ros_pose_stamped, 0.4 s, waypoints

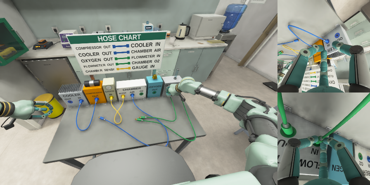R 631 -331 919, 58 13 -81, -5 99 12, 7, tips 0 -24 145, 6 2 148, -3 1 147. L 496 431 1029, 52 -29 -80, 33 94 -12, 18, tips 0 34 147, 8 -4 147, -8 -4 147. Base. Camera 101 -12 1484, 70 -11 -70, -15 -99 0
right_pose: {position: {x: 0.6313, y: -0.3312, z: 0.9188}, orientation: {x: -0.007, y: 0.951, z: 0.064, w: 0.303}}
right_gripper: {position: 0.0066}
right_thumb: {thumb_x: 0.0000, thumb_y: -0.0244, thumb_z: 0.1447}
right_index: {index_x: 0.0058, index_y: 0.0015, index_z: 0.1482}
right_middle: {middle_x: -0.0035, middle_y: 0.0005, middle_z: 0.1474}
left_pose: {position: {x: 0.4961, y: 0.4307, z: 1.0293}, orientation: {x: 0.143, y: 0.939, z: -0.109, w: 0.294}}
left_gripper: {position: 0.0179}
left_thumb: {thumb_x: 0.0000, thumb_y: 0.0337, thumb_z: 0.1466}
left_index: {index_x: 0.0076, index_y: -0.0041, index_z: 0.1471}
left_middle: {middle_x: -0.0076, middle_y: -0.0039, middle_z: 0.1468}
base: {forward: 0.0000, left: 0.0000, turn_left: 0.000}

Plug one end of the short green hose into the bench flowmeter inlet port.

right_pose: {position: {x: 0.6304, y: -0.3309, z: 0.9195}, orientation: {x: -0.009, y: 0.949, z: 0.065, w: 0.308}}
right_gripper: {position: 0.0386}
right_thumb: {thumb_x: 0.0000, thumb_y: 0.0034, thumb_z: 0.1296}
right_index: {index_x: -0.0342, index_y: -0.0197, index_z: 0.1078}
right_middle: {middle_x: 0.0343, middle_y: -0.0199, middle_z: 0.1068}
left_pose: {position: {x: 0.4977, y: 0.4308, z: 1.0286}, orientation: {x: 0.142, y: 0.939, z: -0.112, w: 0.294}}
left_gripper: {position: 0.0180}
left_thumb: {thumb_x: 0.0000, thumb_y: 0.0343, thumb_z: 0.1460}
left_index: {index_x: 0.0072, index_y: -0.0041, index_z: 0.1461}
left_middle: {middle_x: -0.0071, middle_y: -0.0041, middle_z: 0.1461}
base: {forward: 0.0005, left: 0.0000, turn_left: 0.000}
